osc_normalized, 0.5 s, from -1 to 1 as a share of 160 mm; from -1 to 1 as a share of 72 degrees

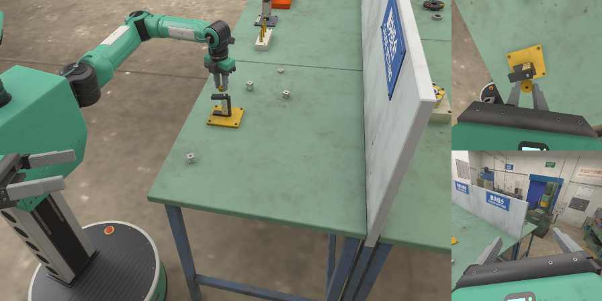R 500 -171 506, 76 65 -7, 62 -68 38, 110. L 394 594 160, 1 0 -100, 97 -25 1, 25. Base. Camera 935 -409 916, -35 63 -69, 90 43 -6

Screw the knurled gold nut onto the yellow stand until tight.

[0.000, 0.000, 0.000, 0.000, 0.000, 0.000, -1.00, 0.020, 0.063, -0.060, 0.000, 0.000, 0.000, 1.00, 0.000, 0.000, 0.000]
